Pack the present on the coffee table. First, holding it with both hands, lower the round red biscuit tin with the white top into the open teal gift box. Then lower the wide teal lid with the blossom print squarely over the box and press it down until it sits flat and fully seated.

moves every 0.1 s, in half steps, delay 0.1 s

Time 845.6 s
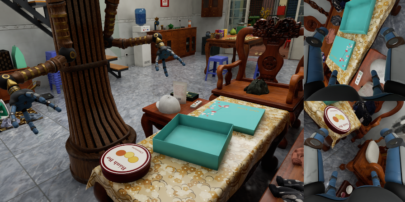C521 R356609489572551453448494415195t500390679i609500679m500609679r391500679e357555610 L529590648533567434409505460195t500610679i610500679m500390679r390500679e404547713

hold
R505494497 L498496488
R515486494502502499500 L493490465501502502500
R524476489504506500500 L489484438501506502500
R533468485505508502500 L485478413500508504500
R540464481507508501500 L483474402500506504500
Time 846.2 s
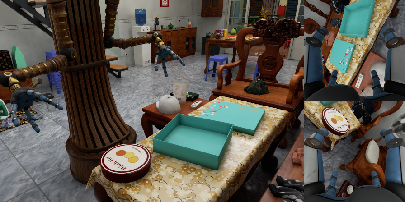C521 R360606487570552452445496416195t500390679i609500679m500609679r391500679e357554612 L528587638530568433407504462195t500610679i610500679m500390679r390500679e406548712

R541464480506508499500 L484474399500506504500
R541462480506510499500 L483474398500508504500
R540462481506510499500 L482474399500508504500
R540462481504508500500 L482472399500508504500
R540462481504508500500 L482472399500508504500
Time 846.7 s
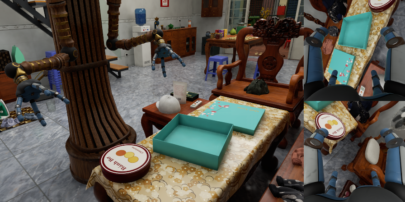C521 R371596481566556450438502421195t500390679i609500679m500609679r391500679e359554614 L523581609522570432405500468195t500610679i610500679m500390679r390500679e416551706

R540460481506508499500 L482472399500508504500
R540460481506508499500 L482474400500508504500
R540462481504508500500 L482474399500508504500
R541462480504508500500 L482472399500508504500
R540462481506508499500 L482472400500508504500
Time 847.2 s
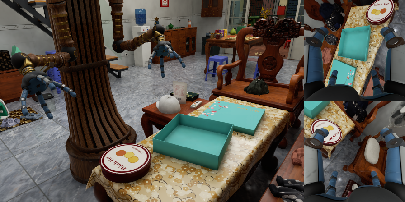C521 R383586475562559448432507427195t500390679i609500679m500609679r391500679e358554613 L518574580514571431403495475195t500610679i610500679m500390679r390500679e430555694

R540462481506508499500 L482472400500508504500
R540462481504508500500 L482472399500508504500
R540462481504510500500 L482472399498508505500
R541460483507508501500 L482474400500508504500
R541460483507508501500 L482474400500508504500
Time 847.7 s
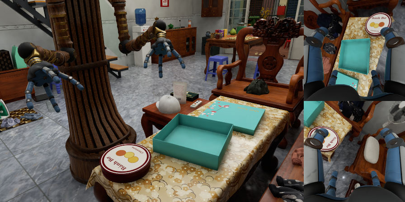C521 R394576469558562447426511433195t500390679i609500679m500609679r391500679e358555609 L513567551505572431402491483195t500610679i610500679m500390679r390500679e445554676

R540460481504508500500 L482472400500508504500
R541462483504508500500 L481472401497508504500
R540462481506508499500 L483472402497508504500
R541462483506508499500 L482472400500508504500
R541460483506508499500 L484472399500506504500
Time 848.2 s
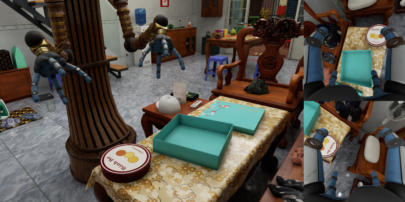C521 R405566463553566447421515440195t500390679i609500679m500609679r391500679e356555599 L508560523497573431401487490195t500610679i610500679m500390679r390500679e458549656

R542460482506508499500 L482472400498506505500
R542460482505508502500 L483472402497508504500
R540460481505508502500 L483472402499508503500
R541460483506508499500 L483472402500508504500
R541460483506508499500 L482472400498506505500
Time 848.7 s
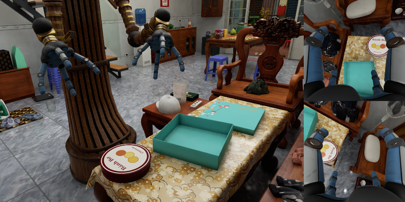C521 R417556457548569447416519448195t500390679i609500679m500609679r391500679e356554585 L503553494489573433402482497195t500610679i610500679m500390679r390500679e468537633

R539462484504508500500 L486472407497506504500
R535466485504506500500 L487474416499506503500
R527472487504506500500e500488450 L489478433499504503500
R521478493 L491484450499504503500
R512484498502502499500 L496488472
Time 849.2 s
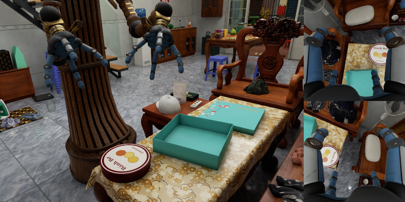C521 R426548452545572447413521455195t500390679i609500679m500609679r391500679e357552571 L499547470482573434402479502195t500610679i610500679m500390679r390500679e473520613

hold
hold
hold
hold
hold
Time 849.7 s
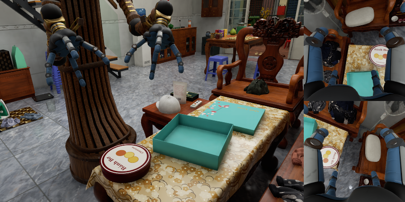C521 R427546452545572447413522456195t500390679i609500679m500609679r391500679e357551569 L499546468482573434402478503195t500610679i610500679m500390679r390500679e474516610

hold
R497496504
R498496505
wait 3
R499500503 L500500504
R499504503e499506494 L500504504e500504496
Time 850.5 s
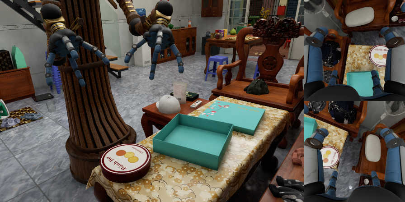C521 R427546452545572447413522456195t500390679i609500679m500609679r391500679e357551569 L499546467482573434402478503195t500610679i610500679m500390679r390500679e474516610

R499510503e501514493 L499510503e500510496
R501518502e501520493 L497518504e503516496
R502524504e500524496 L499524503e503522496
R499530503e500532496 L500532504e501528497
R500536504e500536496 L500536504e501534497
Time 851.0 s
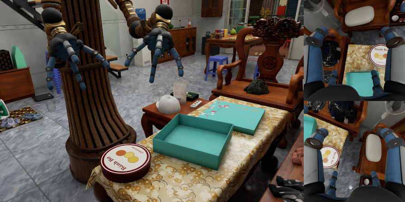C521 R427551452545572447413522456195t500390679i609500679m500609679r391500679e357555569 L499551468482573434402478503195t500610679i610500679m500390679r390500679e474521610

R500542504e501540497 L499542503e501536497
R499548503e503542501 L499546503e501538497
R501546502e502542499 L499546503e501538497
R499542503e501540497 L502544504e501538497
R499538503e500540496 L500538504e503536496
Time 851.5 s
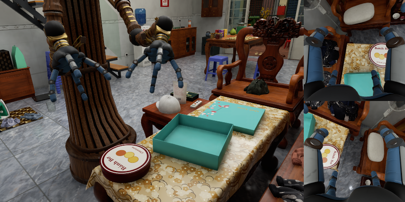C521 R427564452545572448413522456195t500390679i609500679m500609679r391500679e357567570 L499564468482573434402478503195t500610679i610500679m500390679r390500679e474533610

R499536503e499540494 L499536503e503536496
R499540503e500540496 L499540503e501538497
R499542503e501540497 L499542503e501538497
R501538502e502540495 L499538503e503536496
R501536502e501540493 L500536504e503536496
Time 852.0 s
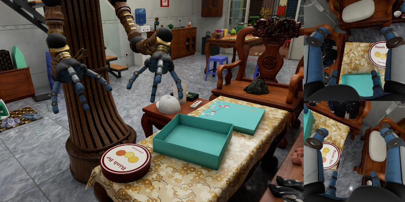C521 R427576452545572447413522456195t500390679i609500679m500609679r391500679e357579570 L498576468482573434402478503195t500610679i610500679m500390679r390500679e474544610

R499540503e500540496 L500540504e501538497
R499538503e500540496 L499540503e500536496
R500536504e502540495 L499536503e502536495
R500538504e500540496 L501538502e503536496
R499538503e500540496 L501538502e503536496
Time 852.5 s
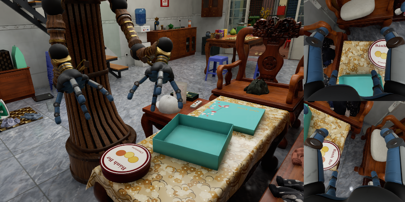C521 R427587452545572447413522456195t500390679i609500679m500609679r391500679e357590569 L498587468482573434402478503195t500610679i610500679m500390679r390500679e474556610

R501540502e500540496 L499540503e501538497
R501540502e502540495 L499538503e501538497
R499540503e501540497 L499540503e501538497
R499538503e501540497 L500538504e501536497
R499536503e500538496 L500538504e501536497
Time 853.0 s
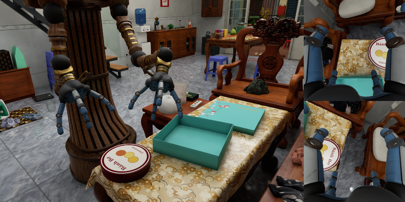C521 R427598452545572447413522456195t500390679i609500679m500609679r391500679e357602569 L499598468482573434402478503195t500610679i610500679m500390679r390500679e474567610

R499536503e500538496 L499536503e503536496
R499538503e500540496 L499538503e503536496
R501540502e501540497 L501540502e503538496
R501540502e501540497 L501540502e501538497
R499538503e500540496 L499536503e501536497
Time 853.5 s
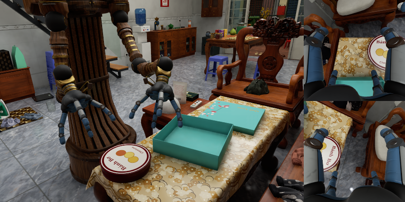C521 R427610452545572447413522456195t500390679i609500679m500609679r391500679e357613569 L499610468482573434402478503195t500610679i610500679m500390679r390500679e474579610

R499536503e500540496 L499536503e501536497
R499538503e501540497 L499540503e501538497
R501540502e501540497 L499540503e501538497
R501540502e501540497 L499538503e501538497
R499538503e500540496 L501538502e501538497
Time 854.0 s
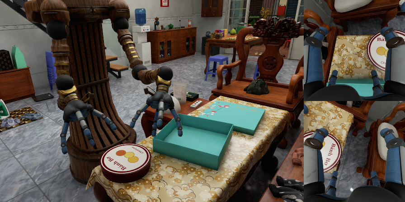C521 R427621452545572447413522456195t500390679i609500679m500609679r391500679e357624569 L498621468482573434402478503195t500610679i610500679m500390679r390500679e474590610

R499540503e500540496 L501540502e503538496
R499538503e500540496 L499538503e502538499
R501538502e501540497 L499538503e502538499
R501538502e501540497 L499538503e501538497
R501534502e502540495 L501536502e501538497
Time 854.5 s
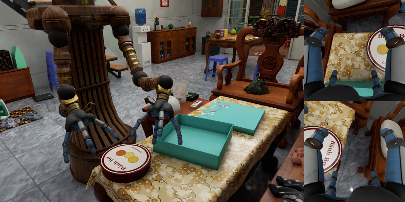C521 R427633452545572447413522456195t500390679i609500679m500609679r391500679e357636569 L498633468482573434402478503195t500610679i610500679m500390679r390500679e474602610

R499528503e500538491 L501528502e503536496
R499522503e500532491 L501522502e503530496
R498516501e500520496 L499514503e501518497
R499508503e501510497 L499508503e501508497
R499502503
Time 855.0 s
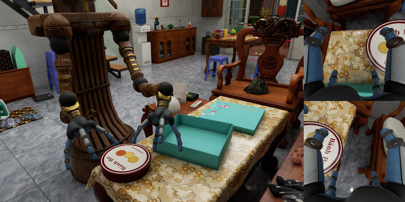C521 R427641452545572447413522456195t500390679i609500679m500609679r391500679e357645568 L499641468482573434402478503195t500610679i610500679m500390679r390500679e474611610

hold
hold
R499520503 L499520503
R499540503 L499540503
R501550502 L498550501
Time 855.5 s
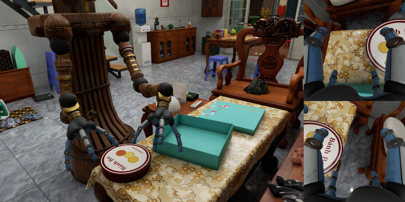C521 R427643452545572447413522456195t500390679i609500679m500609679r391500679e357646569 L499643468482573434402478503195t500610679i610500679m500390679r390500679e474612610

R503548501 L496548502
R505540504 L495540503
R507526505 L492528502
R512514505 L488514499
R517508507 L483506498
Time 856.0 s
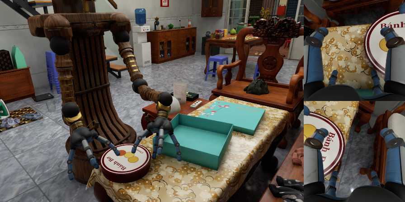C521 R428655452545572447413522456195t500390679i609500679m500609679r391500679e358648575 L497655468482573434402478503195t500610679i610500679m500390679r390500679e472614611

R519502506 L481502499
R517498507 L481500499
R515498506 L484498500
R515498506 L486498499
Rr500496500 L490498499498500501500
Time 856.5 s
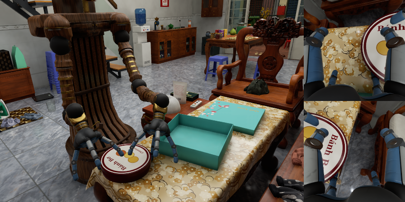C521 R432656453545572448413521456195t500390679i609500679m500609679r390504679e358648575 L493656467482573434402479503195t500610679i610500679m500390679r390497679e470615611

Lr501505500
Lr502506501
Rr501493501 Lr502507501
Rr501492501 Lr502508501
R498500501502504487500r501491501 L496500502498498505500r503509501
R491502500504504478500r502490501 Lr503509501
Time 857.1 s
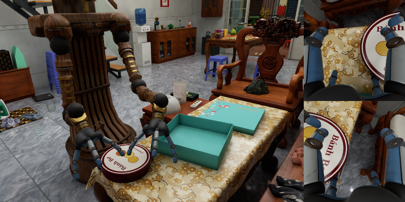C521 R433656453545573448413522455195t500390679i609500679m500609679r389505679e358648575 L492656466482573434402480504195t500610679i610500679m500390679r389496678e470614611

R488502499504502473500 L496500502498496508500r503510501
R491504500505502475500r502489500 L496500500498496508500r503511501
R498502501504504482500r502488500 Lr503512501
Rr502487500 Lr503513501
Rr502486501 Lr503513501
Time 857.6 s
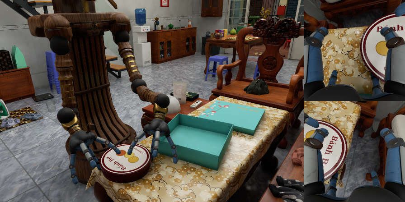C521 R429656452556567451418536456195t500390679i609500679m500609679r390504678e357648578 L493656467480572434403478505195t500610679i610500679m500390679r390496678e471614611

Rr502485501 Lr503514501
R509498504 L491496500r503514501
R509488504r502485500 L491486500r503515501
R510474506r503484500 L491472500
R510448506 L493448499r505516502
R509428504r505484501 L494430501r507516502
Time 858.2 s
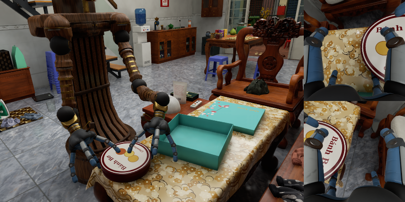C521 R430653453556567451418536455195t500390679i609500679m500609679r388502678e357648577 L493652467480572434403478505195t500610679i610500679m500390679r387497678e471614611

R513414507r506484501 L496416502r508517502
R516410509r506483501 L499410503
R522414511 L503414505r508517502
R526424511r506483501e499488460 L506426506
R526440511 L507440505r508517502
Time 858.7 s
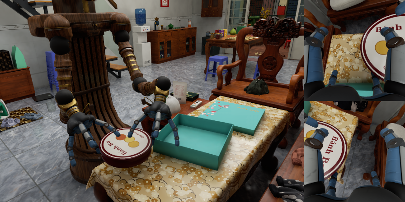C521 R432632454556567451418535455195t500390679i609500679m500609679r389501678e357646567 L495631468481572434402479505195t500610679i610500679m500390679r389498679e473611609

R522456511r506483502 L503456505
R516476509 L497476504r508517501
Rr506483502 Lr508518501
R510494506r507482501
hold
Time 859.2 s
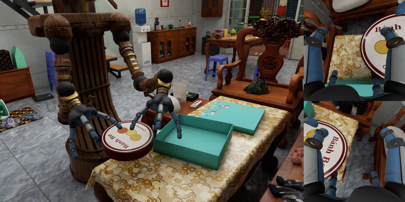C521 R434625454556567451418535455195t500390679i609500679m500609679r389501679e357643560 L498624469481572434402479506195t500610679i610500679m500390679r391499679e475608607

hold
Lr506518501
L488496499499494510500r506519501
R510496506 L491496500
R522496511 L501496506
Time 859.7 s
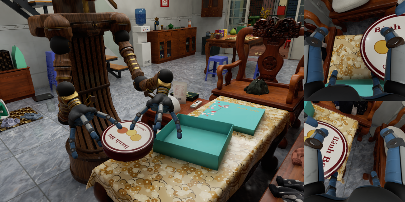C521 R434624455556567451418535455195t500390679i609500679m500609679r391501679e357643560 L498624469480572434403479506195t500610679i610500679m500390679r390499679e475608607

R537494518r505481501 L516494512
R562494526502504492500 L538494525498490508500
R582492533501502490500 L558494537
R597492541501500490500 L575494546499488510500
R605492543502500492500r507481500 L581492549499486510500r508518501
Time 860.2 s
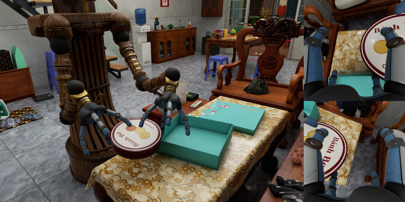C521 R447624460557567452419535453195t500390679i609500679m500609679r389500679e360643560 L510623476482572433402479504195t500610679i610500679m500390679r389500679e479609610

R608494544502498492500 L582496551500486509500
R608494544504498491500e525492484 L582496551500486509500e534504525
R607496542504498491500e526490481 L582496551498486508500r508519501
R609496541501498490500e533488485 L583496553498484508500
R609496546501498490500e535488485 L583498553499484510500
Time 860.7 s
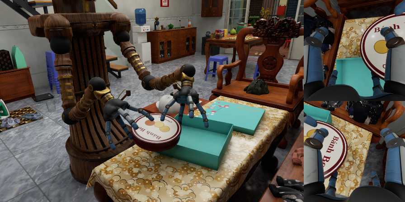C521 R474624469560567456422534447195t500390679i609500679m500609679r391500679e368640554 L536623490487572432402479497195t500610679i610500679m500390679r390500679e488610617

R609496546504498491500 L582500551499484510500
R608498544504498491500r505482501 L582500551498484508500
R608498544503498489500 L582500551498484508500
R608500548503498489500 L582502551499486510500
R608500548504498491500 L582504551498486508500
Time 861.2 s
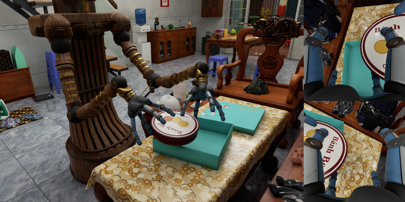C521 R501624479563567461427534441195t500390679i609500679m500609679r390500679e378635548 L562623505492572431403479489195t500610679i610500679m500390679r390500679e497609623

R608500548504500491500e550476487 L583504548498486508500
R604502549503502489500e549476489 L582504547498488508500
R590502545 L568502538498490508500
R574500540r507482501 L552502529
R553496531 L535500518r508518502
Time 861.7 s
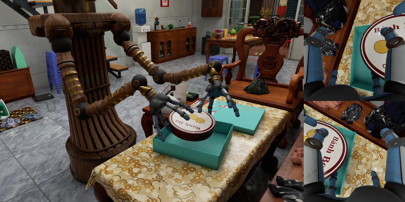C521 R526626490565567463429534438195t500390679i609500679m500609679r390500679e391628543 L585625518494572431403479486195t500610679i610500679m500390679r390500679e508602628

R536496524 L518498508
R521496514506506490500 L504498503
R512494509
hold
hold
